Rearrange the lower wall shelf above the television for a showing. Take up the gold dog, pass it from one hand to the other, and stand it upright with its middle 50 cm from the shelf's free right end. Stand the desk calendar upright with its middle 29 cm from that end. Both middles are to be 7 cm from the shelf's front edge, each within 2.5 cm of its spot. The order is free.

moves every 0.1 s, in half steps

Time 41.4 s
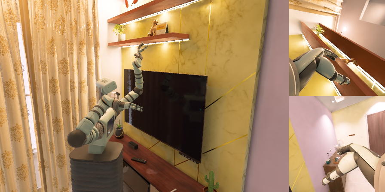C512 R489571509585543532545473415081t513490603i518589604m503590605e414595456 L497464666569428509546534418070t513502605i518420605m504420605e482571676

L477484535476492524500
L476486537476494527500
L476490537476494527500
L474492536479494524500
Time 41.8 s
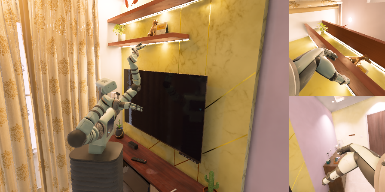C512 R489571509585543532545473415081t513490603i518589604m503590605e414595456 L493462674581446524544528415070t513502605i518420605m504420605e477562672

L475494531483496522500
L482496526486498517500
L488496519490498513500
L491498511
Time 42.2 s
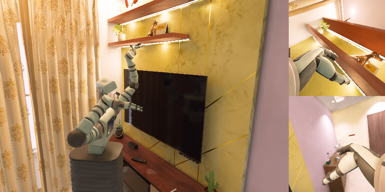C512 R489571509585543532545473415081t513490603i518589604m503590605e414595456 L490462679586459530542526413070t513502605i518420605m504420605e472557669

hold
L498498503499500502500
hold
hold
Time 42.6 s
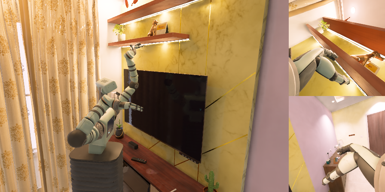C512 R489571509585543532546473415081t513490603i518589604m503590605e414595456 L490462679587460530542525413070t513502605i518420605m504420605e472556669

R496492502 L493494502
R494482501e494486501 L492484504500500497500e505490491
R493470502e490472500 L492472504e509480482
R493460502e486460502 L492462501e509470479
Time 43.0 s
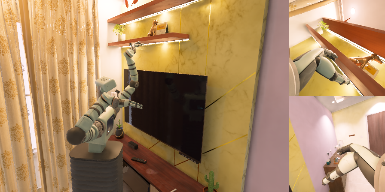C512 R488566509585543532546473415081t513490603i518589604m503590605e413592457 L489458680586459530542525413070t513502605i518420605m504420605e472554666

R494454501e485452503 L493454502e504462475
R496448502e483448505 L495448503e500458474
R499454502e485452503 L496454502e499460482
R499458502e486456502 L502460501e501464488
